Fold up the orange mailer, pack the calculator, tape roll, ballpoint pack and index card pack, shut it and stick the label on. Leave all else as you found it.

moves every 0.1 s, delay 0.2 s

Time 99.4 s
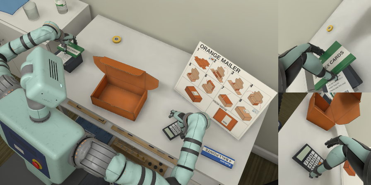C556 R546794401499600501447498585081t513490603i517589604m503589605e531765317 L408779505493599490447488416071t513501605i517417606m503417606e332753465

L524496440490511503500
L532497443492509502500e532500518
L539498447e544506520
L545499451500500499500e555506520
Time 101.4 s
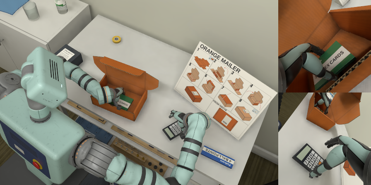C556 R546794401499600501447498585081t513490603i517589604m503589605e530765318 L475807442500600502454502411071t513501605i517417606m503417606e403762464

L499499500500499500500t500501500i500498500m500498500
Lt500501500i500498500m500498500
Lt500502500i500499499m500497500
Lt500505499i500498499m500496500
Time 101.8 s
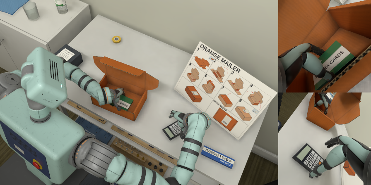C556 R546794401499600501447498585081t513490603i517589604m503589605e530765318 L475808442500600502455502411076t513504605i518415606m503416606e403763463

Lt500507499i500497499m500496500
Lt500505499i500496499
Li500495498
Li500497499
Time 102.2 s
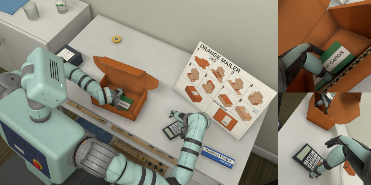C556 R546794401499600501447498585081t513490603i517589604m503589605e530765318 L475808442500600502455502411080t513509604i518414605m503412606e403763463

hold
hold
Li500501500
hold
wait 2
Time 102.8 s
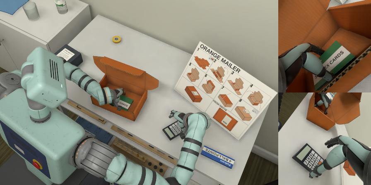C556 R546794401499600501447498585081t513490603i517589604m503589605e530765318 L475808442500600502455502411080t513511603i518411604m503411606e403763463

hold
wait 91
R497514499 L498477499
R496529499 L497456498t500497501i500505502m500502500
R497527499 L492447498t500495501i500505501m500504499e506472513
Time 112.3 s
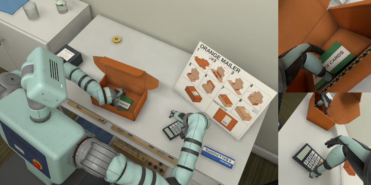C556 R546795401499600501447498585081t513490603i517589604m503589605e530765318 L475807442500600502455502411080t513511603i518411604m503411606e403763463

R498518499t500506501i500493501m500497500 L484446501i500505501e502459519
R498513500t500512501i500487501m500492500 L466458509499499501500t500498501m500501500e483453526
R498511500t499515501i500485501m500488500 L449472517498499501500t500495502i500504501m500502501
R498505500t499512500i500489500m500488500 L441481523496501502500t500499500i500499500m500502500
